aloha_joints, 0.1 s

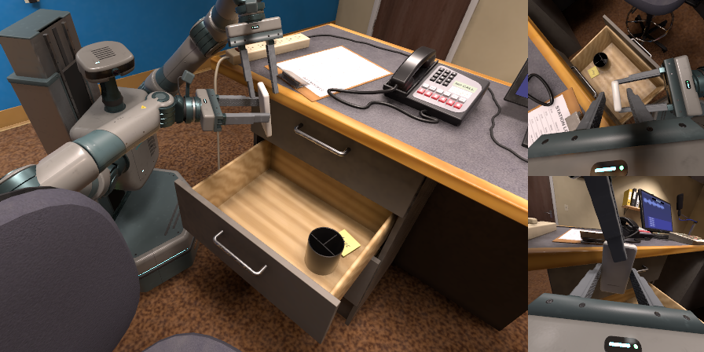R joints -20 129 62 132 58 -45 86, 563 -145 400, 91 40 -14, 40 -92 -1, 67. L joints 136 -9 -72 35 111 -106 -10, 568 -142 455, 25 -32 -91, -92 -38 -11, 51. Torso joints 180. Camera 646 -923 908, -6 72 -69, 99 12 5
[2.377, -0.149, -1.259, 0.620, 1.945, -1.855, -0.171, 0.39, -0.350, 2.254, 1.081, 2.303, 1.020, -0.793, 1.498, 0.53, 0.180]

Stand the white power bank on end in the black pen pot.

[2.375, -0.145, -1.260, 0.631, 1.948, -1.851, -0.165, 0.39, -0.351, 2.253, 1.081, 2.304, 1.017, -0.794, 1.500, 0.45, 0.180]
